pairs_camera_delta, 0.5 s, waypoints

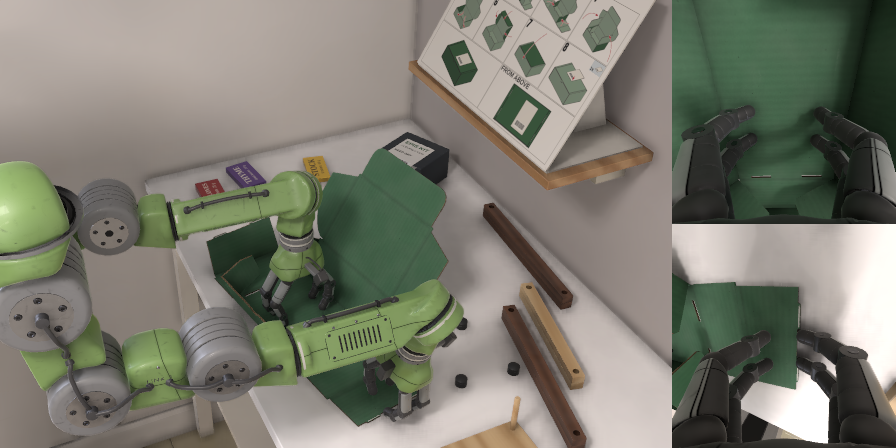R 89 281 1481, -18 61 77, 55 71 -44, 28, tips 19 -22 147, 18 22 146, -18 22 146, -18 -22 146. L -69 152 1663, 0 80 60, -84 32 -43, 65, tips 19 41 147, 18 -40 146, -18 -40 146, -18 41 146. Base. Camera 1125, 0 -81 -59

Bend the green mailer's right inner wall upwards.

R: position x=-4 y=-3 z=+8 rotation rx=+0.0 ry=+0.1 rz=+0.0 grip=+1 thumb thumb_x=+0 thumb_y=+0 thumb_z=+0 index index_x=+0 index_y=+0 index_z=+0 middle middle_x=+0 middle_y=+0 middle_z=+0 ring ring_x=+0 ring_y=-1 ring_z=+0 | L: position x=-4 y=+13 z=+8 rotation rx=-0.2 ry=-0.1 rz=-0.2 grip=-1 thumb thumb_x=+1 thumb_y=+0 thumb_z=+0 index index_x=+0 index_y=+0 index_z=+1 middle middle_x=+0 middle_y=-1 middle_z=+0 ring ring_x=+0 ring_y=+1 ring_z=+2
